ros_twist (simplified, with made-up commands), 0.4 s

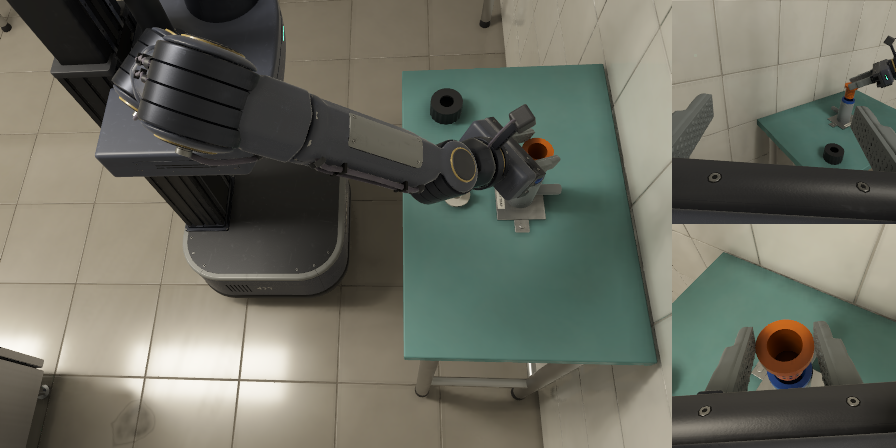R 602 -270 981, 69 46 -56, 56 -83 0, 45. L 315 237 1180, 81 -58 -7, -58 -81 -3, 110. Base. Camera 399 -706 1721, -11 39 -91, 99 3 -11

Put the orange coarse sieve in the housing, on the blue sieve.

right_twist: {linear: {x: 0.001, y: -0.001, z: -0.087}, angular: {x: 0.00, y: 0.00, z: 0.00}}
right_gripper: {position: 0.041}
left_twist: {linear: {x: 0.000, y: 0.000, z: 0.000}, angular: {x: 0.00, y: 0.00, z: 0.00}}
left_gripper: {position: 0.110}
cmd_vel: {linear: {x: 0.000, y: 0.000}, angular: {z: 0.000}}
